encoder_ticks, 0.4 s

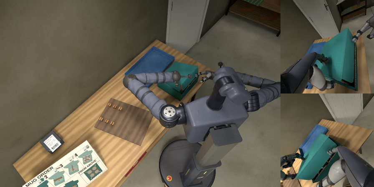R joints 38 67 -62 118 74 -25 87, 468 -131 186, -6 93 -37, 89 -12 -44, 96, tips 15 -12 123, 21 104 125, 10 103 126, -10 40 66, -21 39 60. L joints 90 35 -106 122 43 -68 91, 479 45 188, -1 -9 -100, -98 20 -1, 60, tips 15 -9 124, 24 -83 125, 6 -85 126, -10 -40 66, -21 -39 60. Torso joints 761. Base. Camera -395 408 1451, 54 -5 -84, -17 -98 -6
2484,2809,1337,3395,2888,1761,3037,96,15,-12,123,21,104,125,10,103,126,-10,40,66,-21,39,60,3067,2444,847,3435,2533,1277,3080,60,15,-9,124,24,-83,125,6,-85,126,-10,-40,66,-21,-39,60,761,0,0,2048

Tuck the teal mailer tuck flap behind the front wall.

2481,2802,1334,3385,2892,1770,3021,96,15,-13,122,24,109,123,7,106,125,-10,40,65,-21,40,60,3062,2440,845,3432,2532,1280,3078,58,15,-9,124,26,-78,125,6,-85,125,-10,-40,66,-21,-39,60,761,0,0,2048
